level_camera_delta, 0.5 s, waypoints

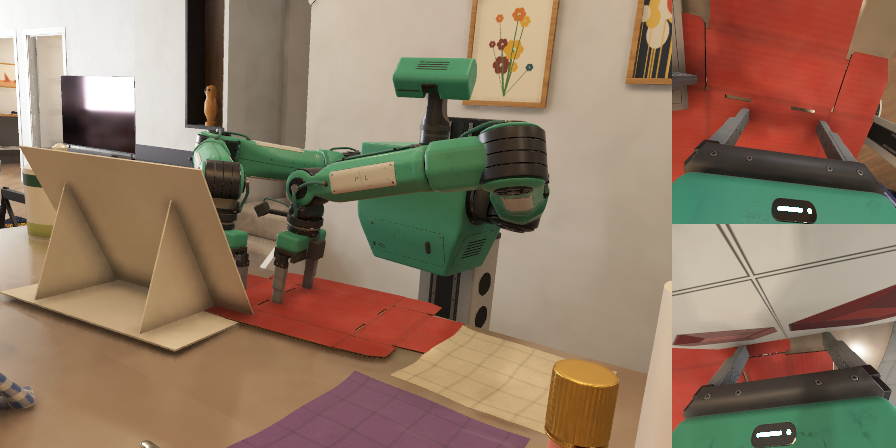R -211 343 987, -5 99 -9, -88 0 47, 110. L -64 350 1050, -12 99 6, 47 0 88, 100. Base. Camera 1286, 1 20 98, 100 -6 0

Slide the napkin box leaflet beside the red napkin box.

R495502493500500500500 L500522500501500500501 B500500500
